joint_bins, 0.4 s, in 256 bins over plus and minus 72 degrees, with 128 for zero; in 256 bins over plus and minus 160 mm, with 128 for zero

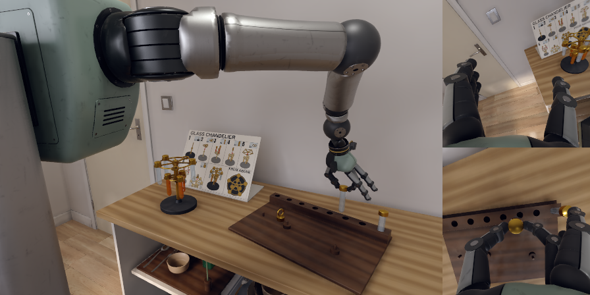R joints 93 68 -123 75 -46 -6 -140, 569 -614 964, 29 -20 -94, -50 -86 3, 22, tips 0 -21 145, 23 89 140, 0 18 147, -23 85 142. L joints -31 32 66 142 -68 -4 135, 424 410 1218, 89 -24 -38, -40 -81 -44, 126, tips 0 76 145, 23 -74 147, 0 -74 147, -23 -74 147. Torso joints 880. Base. Camera -352 -468 1345, 92 29 -26, 29 -96 -3

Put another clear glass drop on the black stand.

135 131 134 157 113 113 142 14 128 128 128 128 126 129 128 128 128 128 125 129 128 128 128 128 128 128 128 255 128 128 128 128 128 128 128 128 128 128 128 128 128 128 128 128
